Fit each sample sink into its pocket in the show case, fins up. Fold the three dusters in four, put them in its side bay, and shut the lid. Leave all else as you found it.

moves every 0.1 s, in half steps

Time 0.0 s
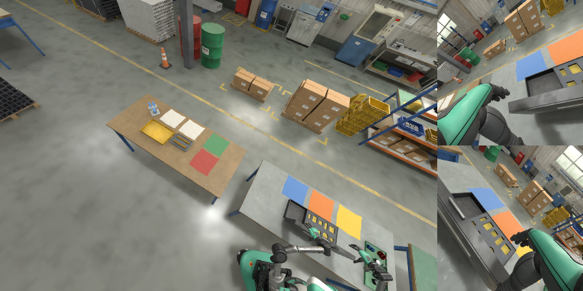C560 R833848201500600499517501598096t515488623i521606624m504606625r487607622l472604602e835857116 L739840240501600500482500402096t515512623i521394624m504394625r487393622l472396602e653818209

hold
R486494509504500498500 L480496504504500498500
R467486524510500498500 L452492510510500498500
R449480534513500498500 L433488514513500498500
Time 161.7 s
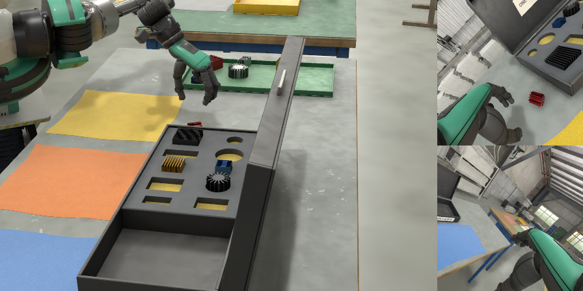C526 R338603540517591461535458416096t515488623i521606624m504606625r487607622l472604602e246601606 L484662638500600500408500538050t515486624i524421626m506421625r490460566l479461560e456625733

L493502495
hold
hold
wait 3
L498498501
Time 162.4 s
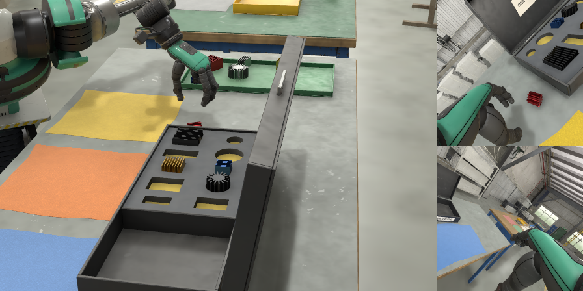C526 R338603540517591461535458416096t515488623i521606624m504606625r487607622l472604602e246601606 L484662638500600500408500538050t515486624i524421626m506421625r490460566l479461560e457625733

hold
hold
hold
L505498502496504502500
L510498502493510504500
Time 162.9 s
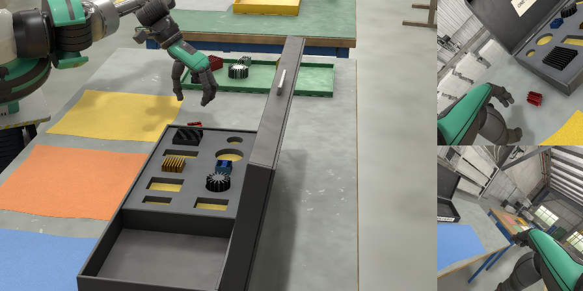C526 R338603540517591461535458416096t515488623i521606624m504606625r487607622l472604602e246601606 L484662638499600499408500539050t515486624i524421626m506421625r490460566l479461560e456625733

L515496499492516506500
L520496499490520507500
L524496499488524508500
L524494499487524509500
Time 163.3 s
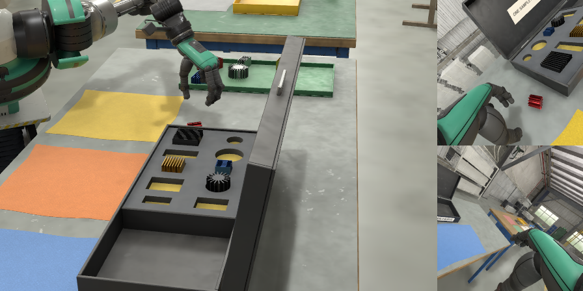C526 R338603540517591461535458416096t515488623i521606624m504606625r487607622l472604602e246601606 L488661637494600493415498552050t515486624i524421626m506421625r490460566l479461560e452626737

L523492497487522509500
L526494498487522509500
L525494497487524509500e502520499
L523496497487522509500
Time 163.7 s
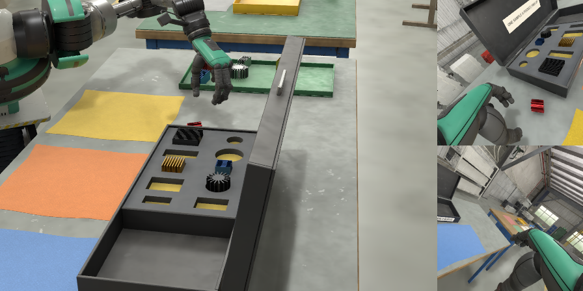C526 R338603540517591461535458416096t515488623i521606624m504606625r487607622l472604602e246601606 L493660636485598485425499566050t515486624i524421626m506421625r490460566l479461560e451629738

L521496497488522508500
L521496497487522511500
L520500495488522512500
L517502494488520512500
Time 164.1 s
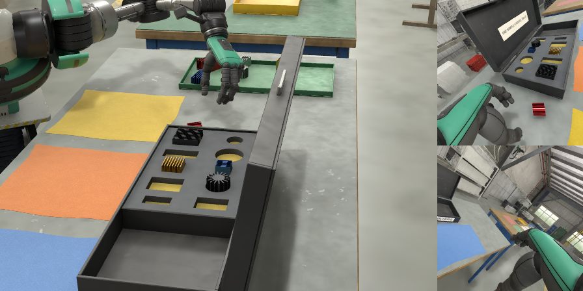C526 R338603540517591461535458416096t515488623i521606624m504606625r487607622l472604602e246601606 L497659635474594479437500578050t515486624i524421626m506421625r490460566l479461560e453632736

L513504491489520514500
L511504490487520515500
L511506490487520515500
L511506490487518515500
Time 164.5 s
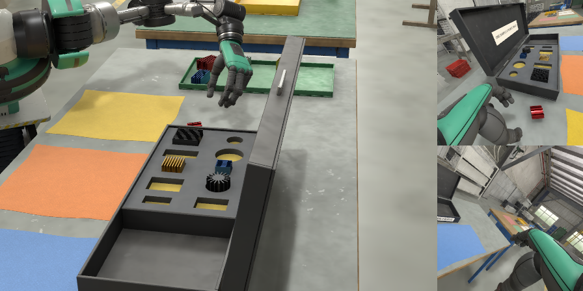C526 R338603540517591461535458416096t515488623i521606624m504606625r487607622l472604602e246601606 L499660633460589476450501587050t515486624i524421626m506421625r490460566l479461560e458634732

L513506489490518516500
L513504489490518516500
L511506490487520515500
L511506490487520515500
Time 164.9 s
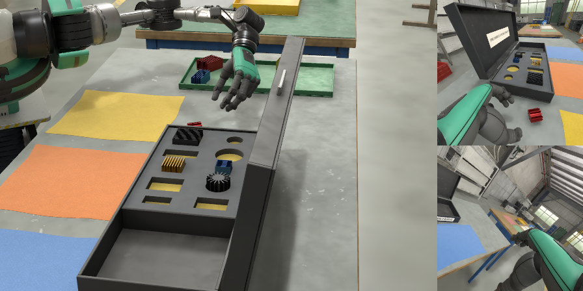C526 R338603540517591461535458416096t515488623i521606624m504606625r487607622l472604602e246601606 L501661631447581476463503593050t515486624i524421626m506421625r490460566l479461560e463635726

L511506490489516514500
L509504491492514511500
L506502495494512510500
L503502496496508506500
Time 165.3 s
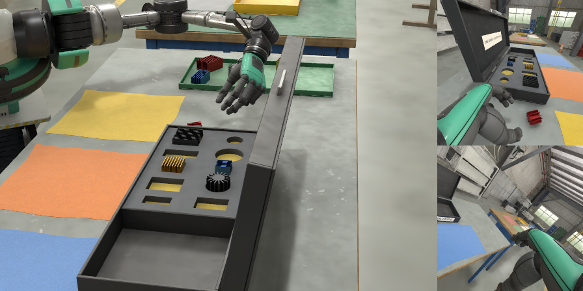C526 R338603540517591461535458416096t515488623i521606624m504606625r487607622l472604602e246601606 L503662629437574477473507596050t515486624i524421626m506421625r490460566l479461560e468635720

hold
L500500500498500501500
hold
hold
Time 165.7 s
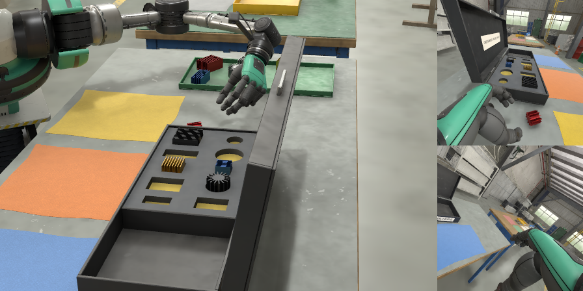C526 R338603540517591461535458416096t515488623i521606624m504606625r487607622l472604602e246601606 L503662629436573477474508596050t515486624i524421626m506421625r490460566l479461560e468635719

hold
L497502499
L492504497
L489506496
L489506496
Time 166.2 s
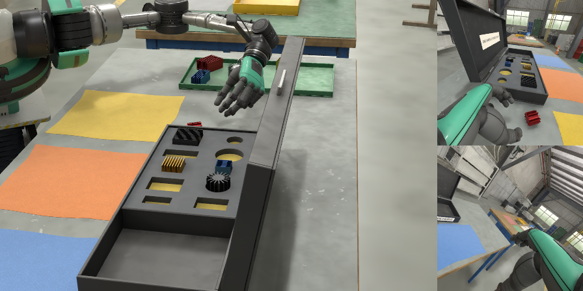C526 R338603540517591461535458416096t515488623i521606624m504606625r487607622l472604602e246601606 L501663628436573477474508596050t515486624i524421626m506421625r490460566l479461560e468635720

L490506498
L492504497
L491504495
L491506495
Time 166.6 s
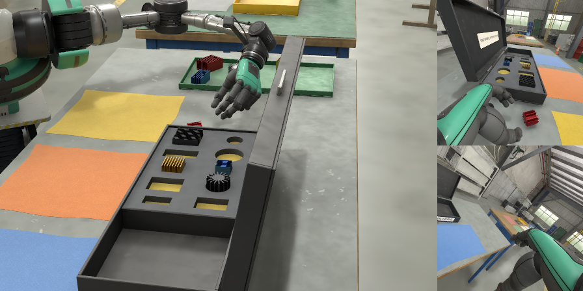C526 R338603540517591461535458416096t515488623i521606624m504606625r487607622l472604602e246601606 L499664627436573477474508596050t515486624i524421626m506421625r490460566l479461560e467635721

L489506496503500501500
L489506496
L491504495500500500500
L492504497
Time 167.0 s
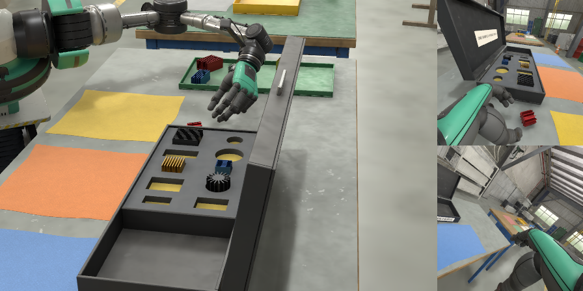C526 R338603540517591461535458416096t515488623i521606624m504606625r487607622l472604602e246601606 L497666626436573478474507596050t515486624i524421626m506421625r490460566l479461560e467635721

L490506498
L490506498
L491506495
L491506495
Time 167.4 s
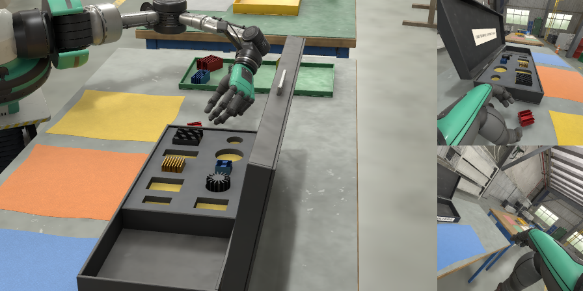C526 R338603540517591461535458416096t515488623i521606624m504606625r487607622l472604602e246601606 L495667626435573477474507596050t515486624i524421626m506421625r490460566l479461560e466636722

L490506498
L490504498
L491506495e497508504
L491506495
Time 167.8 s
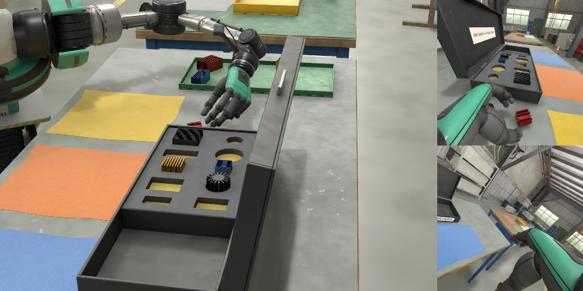C526 R338603540517591461535458416096t515488623i521606624m504606625r487607622l472604602e246601606 L493669625435573477474507596050t515486624i524421626m506421625r490460566l479461560e466636723

L492506497
L492506497
L492506497
L492508497
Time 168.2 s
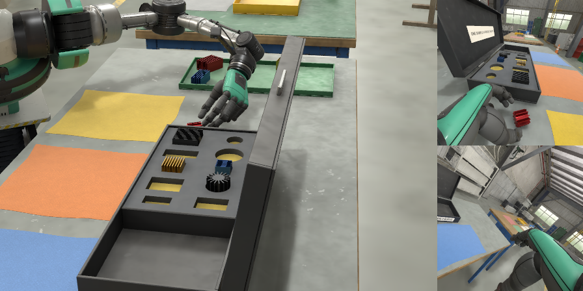C526 R338603540517591461535458416096t515488623i521606624m504606625r487607622l472604602e246601606 L492670624435573477474507596050t515486624i524421626m506421625r490460566l479461560e465637723

L492508497
L492508497
L493508499
L493508499
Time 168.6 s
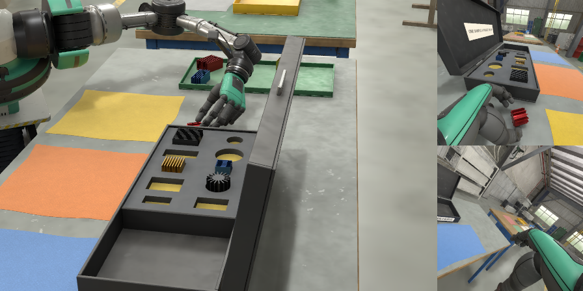C526 R338603540517591461535458416096t515488623i521606624m504606625r487607622l472604602e246601606 L490672624435573477474507596050t515486624i524421626m506421625r490460566l479461560e465637724

L492506497
L492506497
L492508497
L493508499
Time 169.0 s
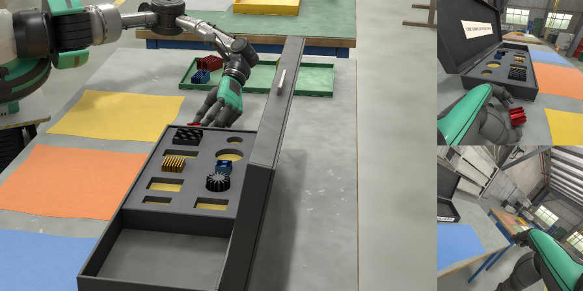C526 R338603540517591461535458416096t515488623i521606624m504606625r487607622l472604602e246601606 L488674623435573477474507596050t515486624i524421626m506421625r490460566l479461560e465637724

L493508499
L492508497
L494506496
L497502499
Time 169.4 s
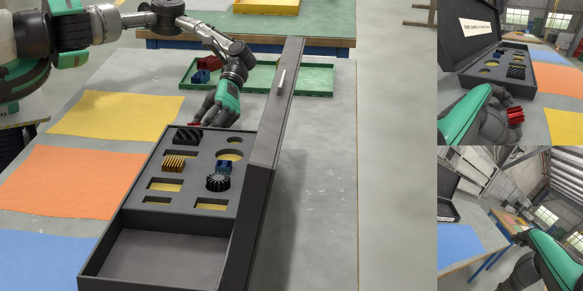C526 R338603540517591461535458416096t515488623i521606624m504606625r487607622l472604602e246601606 L487675623435573477474507596050t515486624i524421626m506421625r490460566l479461560e465637724

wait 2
Lt500494500i500505500m500505500
hold
Lt500495500i500506500m500505500
Lt500496500i500506500m500505500
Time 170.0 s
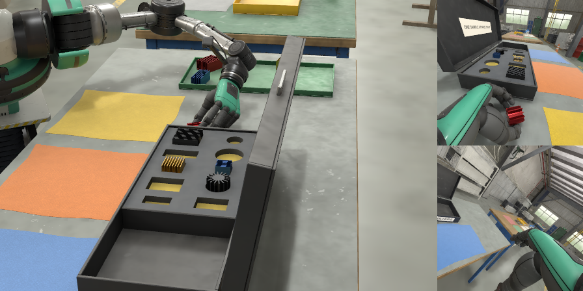C526 R338603540517591461535458416096t515488623i521606624m504606625r487607622l472604602e246601606 L487675623435573477474507596039t515480625i524426626m506426625r490460566l479461560e465637724

Lt500496500i500506500m500505500
Lt500496500i500506500m500505500
Lt500495500i500506500m500505500
Lt500500499i500501500m500505500
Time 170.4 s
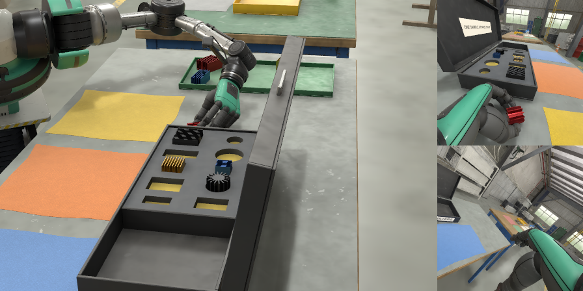C526 R338603540517591461535458416096t515488623i521606624m504606625r487607622l472604602e246601606 L487675623435573477474507596031t515477625i524432626m506431625r490460566l479461560e465637724

Lm500506500
Lt501494499i499505499m500501499
Lt501487498i499507498m500502498r500499498l500500498
Lr500500497l501500497
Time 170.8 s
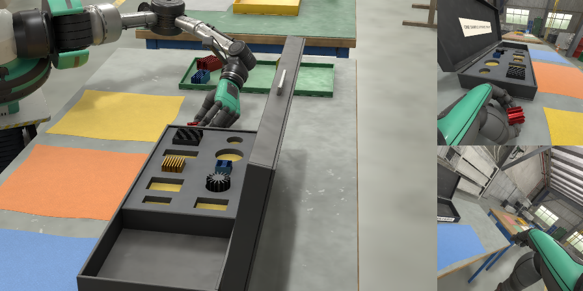C526 R338603540517591461535458416096t515488623i521606624m504606625r487607622l472604602e246601606 L487675623435573477474507596029t515477624i524434626m506434625r490460566l479461559e465637724

Lm500503499r500500497
Lm500504499r500500497l501499497
Lr500500497
hold
Li499507499r500500497l500500498
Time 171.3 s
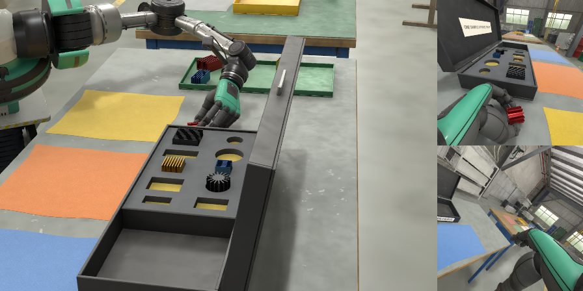C526 R338603540517591461535458416096t515488623i521606624m504606625r487607622l472604602e246601606 L487675623435573477474507596029t514477624i524433625m507433625r490460561l479460555e465637724

L502494504t502488498l500500498
L504482509r500499497l500500498
L511474513501500497500i499507498l500499498
L516474514504500489500
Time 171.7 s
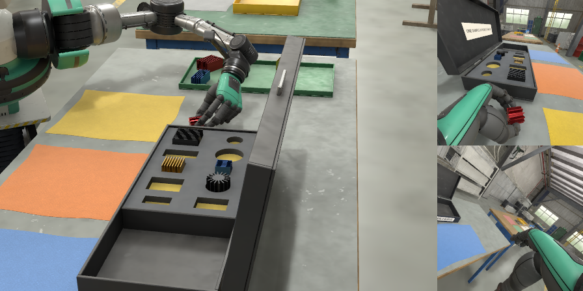C526 R338603540517591461535458416096t515488623i521606624m504606625r487607622l472604602e246601606 L489671625437574478474507596028t515477624i524433626m507433625r490459557l479459552e464637725

L519480515506500481500r499499499
L518488514506500477500
L519494511506500475500
L519494511507500474500r500499499l500499499
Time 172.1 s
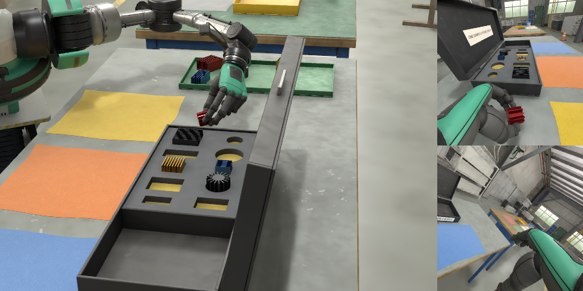C526 R338603540517591461535458416096t515488623i521606624m504606625r487607622l472604602e246601606 L493670627451585481475507597028t515477624i524433626m507433625r490458557l479459552e463636726

L519494511507502474500
L519496511507502474500
L520496513507500474500e493504508
L520496513507500474500
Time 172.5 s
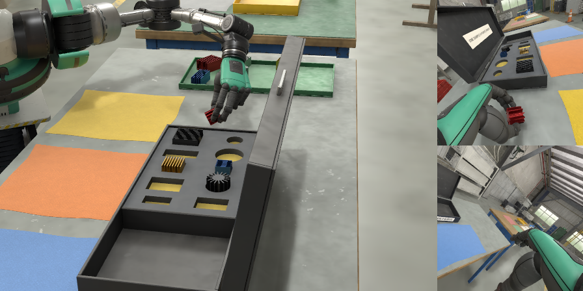C526 R338603540517591461535458416096t515488623i521606624m504606625r487607622l472604602e246601606 L498669630469594487477506597028t515477624i524433626m507433625r490458556l478458551e462635728

L519496511507500474500
L518496509507500474500
L517496512506500475500
L517496512506500475500
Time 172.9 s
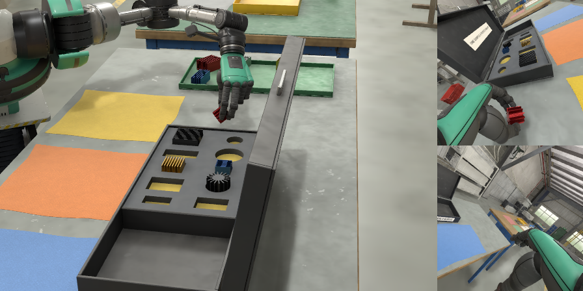C526 R338603540517591461535458416096t515488623i521606624m504606625r487607622l472604602e246601606 L503669633487599491478506597028t515477624i524433626m507433625r490458556l478458551e460635729

L519496511507500474500
L518498509507500474500
L516498510507500474500
L513500509507500474500
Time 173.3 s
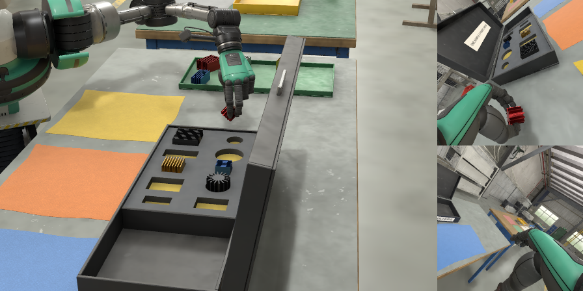C526 R338603540517591461535458416096t515488623i521606624m504606625r487607622l472604602e246601606 L507668635504600496479505598028t515477624i524433626m507433625r490458556l478458551e459633731

L512502507507500474500
L512502505507500474500
L511502504507500474500e493502508
L511504504507500474500
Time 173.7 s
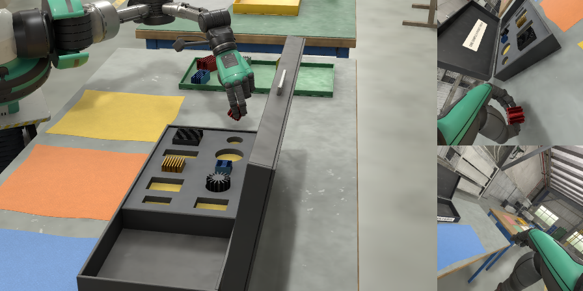C526 R338602540517591461535458416096t515488623i521606624m504606625r487607622l472604602e246600606 L511669636526597502479503598028t515476624i524433626m507433625r490458556l478458551e457633733

L512504505506500475500
L510504506507500474500
L509504505507500474500
L511504504507502474500
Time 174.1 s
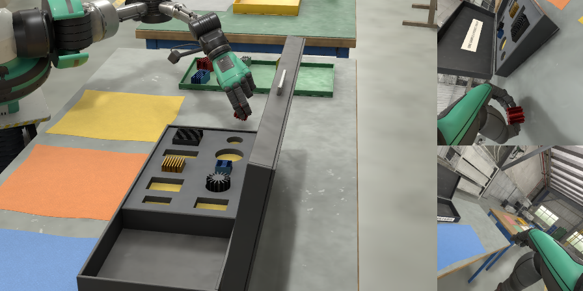C526 R338603540517591461535458416096t515488623i521606624m504606625r487607622l472604602e246600606 L514670637544590507480502598028t515476624i524433626m507433625r490458556l478458551e456632734

L512504505507502474500
L512504505507500474500
L512506505506500475500
L512506505506500475500e495506503
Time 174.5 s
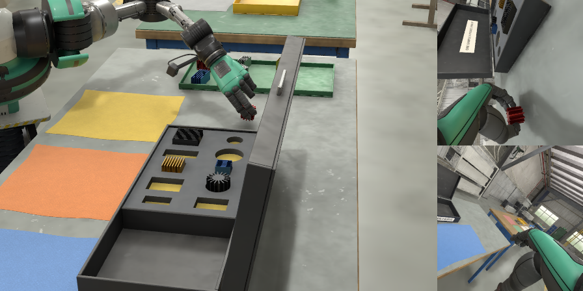C526 R338603540517591461535458416096t515488623i521606624m504606625r487607622l472604602e246600606 L517671639560579511481501598028t515476624i524433626m507433625r490458556l478458551e454630735

L510504506508500476500
L509502505506500477500
L508504503505500482500
L504510503502500490500
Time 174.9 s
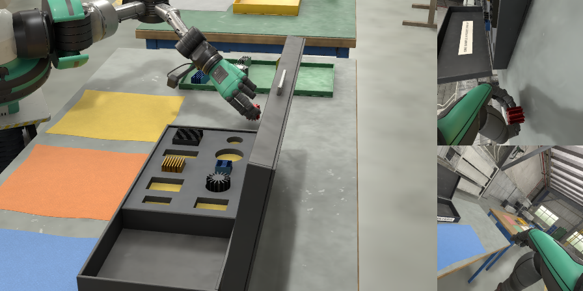C526 R338602540517591461535458416096t515488623i521606624m504606625r487607622l472604602e246601606 L519671639571569514481500598028t515476624i524433626m507433625r490458556l478458551e454631736

L501512502
L501506502501500497500
hold
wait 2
L500502500
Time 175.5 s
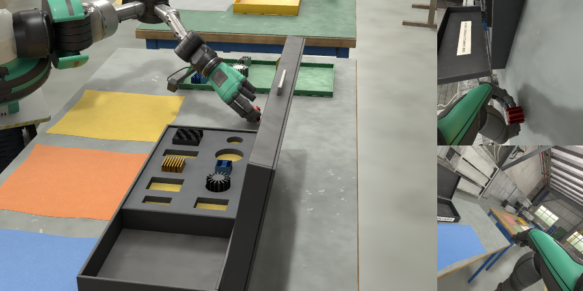C526 R338603540517591461535458416096t515488623i521606624m504606625r487607622l472604602e246601606 L520673640572568514481500598028t515476624i524433626m507433625r490458556l478458551e453631736

L500504500
L500506500
L500506500
L500506500
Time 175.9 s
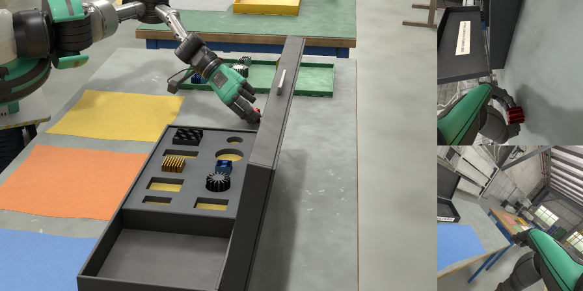C526 R338603540517591461535458416096t515488623i521606624m504606625r487607622l472604602e246601606 L520674640572568514481500598028t515477624i524433626m507433625r490458556l478458551e454631736

L500504500
L500500500
hold
hold
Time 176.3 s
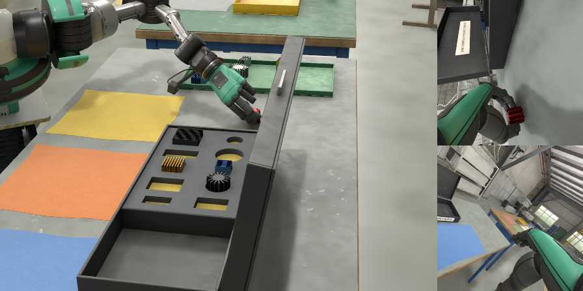C526 R338603540517591461535458416096t515488623i521606624m504606625r487607622l472604602e246601606 L520674640572568514481500598028t515477625i524433626m506434625r490458556l478458551e454631736

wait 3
Lt502490498r500499500
Lt501495499i500503499m500502499
Lt500501500i500499500m500499500r500501500
Lr500501500
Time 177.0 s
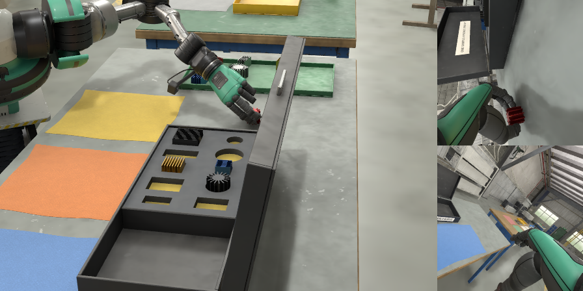C526 R338603540517591461535458416096t515488623i521606624m504606625r487607622l472604602e246601606 L520674640572568514481500598031t515478625i524432626m507433625r490458556l478458551e454631736

Lt500501500i500498500m500498500
Lt500502500i500498500m500497500
Lt500504500i500496500m500496500
Lt500508500i500490500m500490500r500500503l500502504
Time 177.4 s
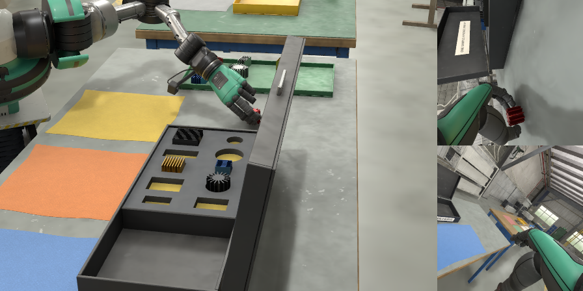C526 R338603540517591461535458416096t515488623i521606624m504606625r487607622l472604602e246601606 L520674640572568514481500598038t515481625i524429626m507429625r490458556l478458551e454631736

Lt500509500i500489500m500489500r500501504l500501503
Lt500505500r500501507l501502505
Ll500500503
Lr500501504l500500503
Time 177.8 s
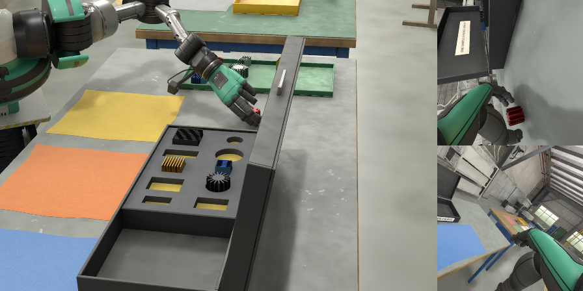C526 R338603540517591461535458416096t515488623i521606624m504606625r487607622l472604602e246601606 L520674640572568514481500598054t514488625i524419626m507419625r490459563l478460556e454631736

Lr500500502l500500502
Li499500500r500500502
Ll500500501
Ll500500501
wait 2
L501498502500498504500l501501501
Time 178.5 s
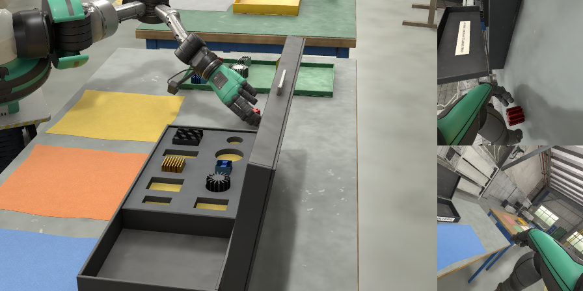C526 R338603540517591461535458416096t515488623i521606624m504606625r487607622l472604602e246601606 L520674640572568514481500598054t514488625i523419626m507419625r490460566l478460559e454631736

L501496502498496510500
L502494499495496516500
L503494501493494521500
L504492500494494523500
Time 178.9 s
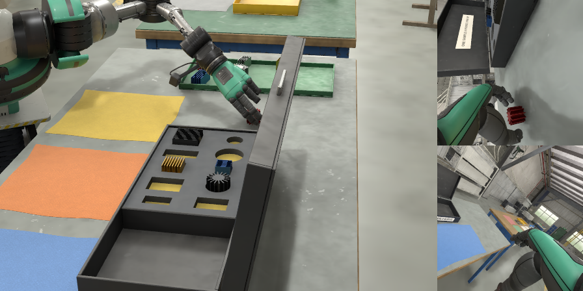C526 R338603540517591461535458416096t515488623i521606624m504606625r487607622l472604602e246601606 L520674640562577514477501597054t514488625i523419626m507419625r490460566l479461560e455631735

L504494500494494525500
L504492500494494525500
L503492501493492526500
L503492501492492524500
